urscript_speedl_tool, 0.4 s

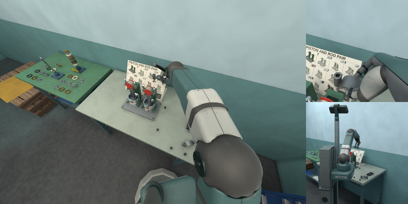R 49 457 522, -44 86 24, 48 0 88, 17, tips 16 24 124, 16 67 125, 6 45 63. Base. Head 79 55. Camera 841, 0 82 57, 100 0 0

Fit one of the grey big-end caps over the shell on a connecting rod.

speedl(in_tool([-0.002, 0.001, 0.000, 0.00, 0.00, 0.00]), a=5)
rq_move(251)
set_thumb([0.000, 0.000, 0.000])
set_index([0.000, 0.000, 0.000])
set_middle([0.000, 0.000, 0.000])
set_base([0.000, 0.000, 0.256])
set_head([0.00, 0.00])
